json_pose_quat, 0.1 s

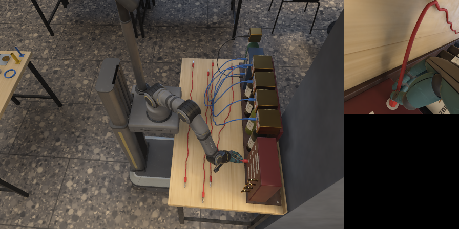R 529 -216 67, 87 -22 -45, 1 90 -43, 2, tips 13 32 104, 18 46 105, 4 48 104. Base. Camera 270 -794 1476, -9 52 -85, 100 8 -5
{"arm": {"position": [0.529, -0.216, 0.067], "rotation": [0.487, -0.108, 0.845, -0.194], "gripper": 0.002, "thumb": [0.013, 0.032, 0.104], "index": [0.018, 0.046, 0.105], "middle": [0.004, 0.048, 0.104]}, "base": [0.000, 0.000, 0.000]}

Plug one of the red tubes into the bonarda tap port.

{"arm": {"position": [0.527, -0.216, 0.066], "gripper": 0.027, "thumb": [0.013, 0.018, 0.105], "index": [0.018, 0.060, 0.105], "middle": [0.003, 0.060, 0.106]}}
